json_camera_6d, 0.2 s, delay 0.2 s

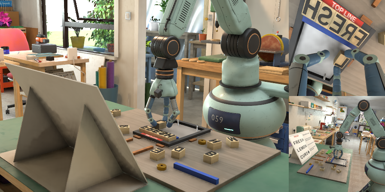R 62 86 1215, -2 98 21, -70 -17 69, 40, tips 0 -27 146, 24 14 147, -24 14 147. Base. Camera 412, 2 -97 -23
{"arm": {"position": [0.062, 0.086, 1.215], "rotation": [-0.711, 0.134, -0.690, -0.702, -0.166, 0.692], "gripper": 0.040, "thumb": [0.000, -0.027, 0.146], "index": [0.024, 0.014, 0.147], "middle": [-0.024, 0.014, 0.147]}, "base": [0.000, 0.000, 0.000]}

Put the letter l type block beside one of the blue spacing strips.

{"arm": {"position": [0.058, 0.093, 1.220], "rotation": [-0.711, 0.132, -0.691, -0.703, -0.167, 0.692], "gripper": 0.039, "thumb": [0.000, -0.032, 0.146], "index": [0.024, 0.016, 0.145], "middle": [-0.023, 0.015, 0.146]}, "base": [0.000, 0.000, 0.000]}
